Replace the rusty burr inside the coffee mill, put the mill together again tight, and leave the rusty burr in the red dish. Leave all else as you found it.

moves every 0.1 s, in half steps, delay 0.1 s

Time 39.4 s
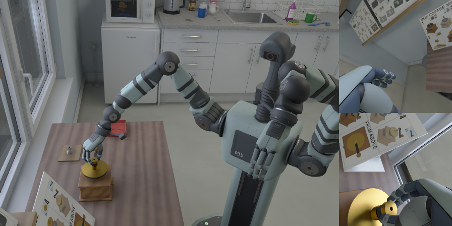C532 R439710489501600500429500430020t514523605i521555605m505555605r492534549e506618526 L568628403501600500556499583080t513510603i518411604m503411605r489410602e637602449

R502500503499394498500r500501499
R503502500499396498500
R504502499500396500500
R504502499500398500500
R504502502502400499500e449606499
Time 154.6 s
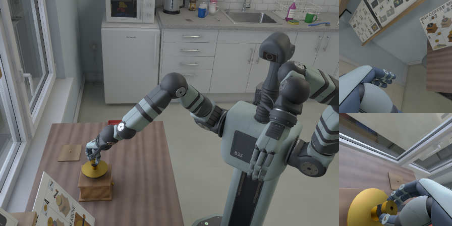C532 R439711489499600501426499568021t514523604i521556605m506556606r492536547e513623492 L567628402501600500556499583080t513510603i518411604m503411605r489410602e637602449

R504496499500486500500t500499500i499501500m500501500
R503498500500454500500i499501500
R503498500502422499500t501497500i499503500m500502500
R503498500499404498500t500494500i500506500m500506500r500499502
R503500500499398498500t499495500i500504500r500498505
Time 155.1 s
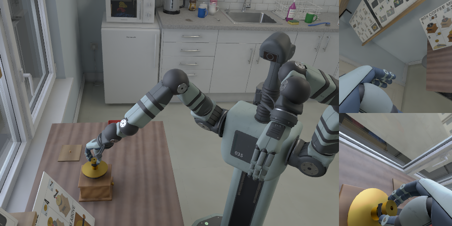C532 R439711489499600501410499544025t514521605i520559606m505558606r492536547e515619496 L568628402501600500556499583080t513510603i518411604m503411605r489410602e637602449

R503500500499398498500m500503499r500498505
R503500500499398498500t499499500i500499500m500500499r500499505
R501500502499398498500t499500500r500500504
R500500500500396500500m500499500
R500500500500396500500
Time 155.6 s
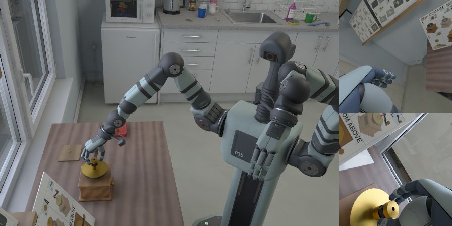C532 R439711488500600500411500454034t513516605i520562606m505563605r492534554e509615520 L568628403501600500556499583080t513510603i518411604m503411605r489410602e637602449

R503498500499396498500
R503498500499396498500
R503500500499396498500
R503498498499396498500
R503498498499396498500
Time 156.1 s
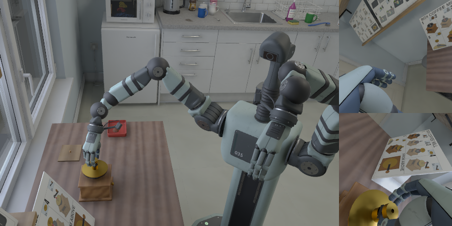C532 R439711488500600499488499401033t513516605i520562606m505562605r492534555e496628532 L568628403501600500556499583080t513510603i518411604m503411605r489410602e637602449

R503500500499402498500
R502500503500408500500e455598494
R501498504500408500500e468582474
R504494502500404500500t500502499i500497499
R507494500499404498500t500505500i500494500m500496500
